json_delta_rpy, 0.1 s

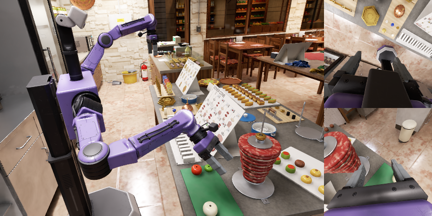R 489 -619 195, 44 -62 -65, -82 -57 -1, 74. L 577 316 457, 0 0 -100, 0 -100 0, 94. Base. Camera 85 -1065 693, 33 85 -42, 92 -39 -6

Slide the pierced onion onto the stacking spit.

{"right": {"position": {"x": -15.0, "y": -4.7, "z": -16.4}, "rotation": {"roll": 0.2, "pitch": 0.1, "yaw": 2.2}}}
